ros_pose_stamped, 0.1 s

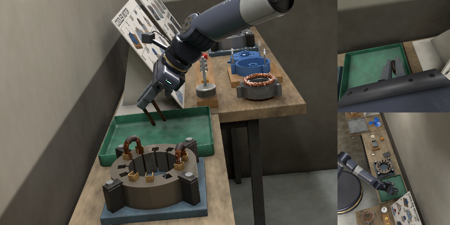R 791 -78 78, 66 26 -71, 52 -83 18, 12. Camera 134 687 446, 56 -74 -37, -82 -56 -14
pose: {position: {x: 0.7906, y: -0.0779, z: 0.0779}, orientation: {x: -0.877, y: -0.289, z: -0.383, w: 0.023}}
gripper: {position: 0.0120}

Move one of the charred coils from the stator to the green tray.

pose: {position: {x: 0.8157, y: -0.0654, z: 0.0629}, orientation: {x: -0.876, y: -0.289, z: -0.386, w: 0.022}}
gripper: {position: 0.0095}
